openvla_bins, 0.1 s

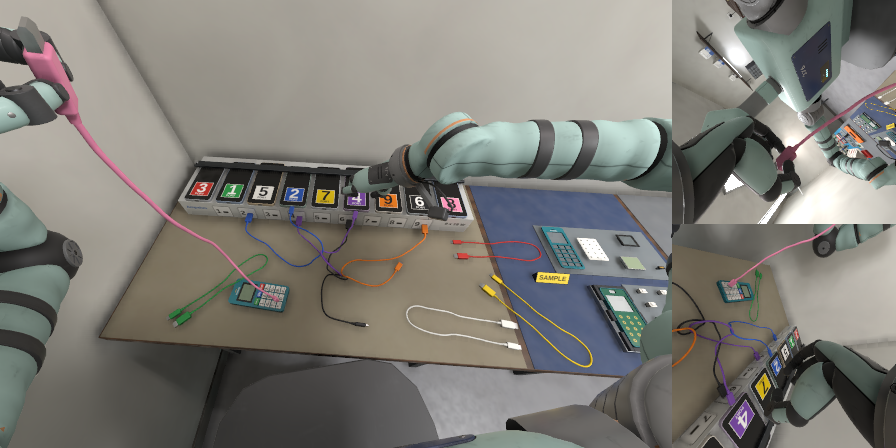R 57 -59 490, -1 18 98, -100 -4 -1, 13, tips 14 22 91, 15 57 92, 5 36 63. L -130 -72 118, 87 -22 44, -45 -74 50, 5, tips 14 -27 90, 15 -52 91, 5 -38 53. Base. Head -9 46. Camera 1329, 2 -58 -82

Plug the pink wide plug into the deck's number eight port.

128 128 128 128 128 128 39 128 128 128 128 128 128 128 128 128 128 128 127 128 128 128 0 128 128 128 128 128 128 128 128 128 128 128 128 128 128
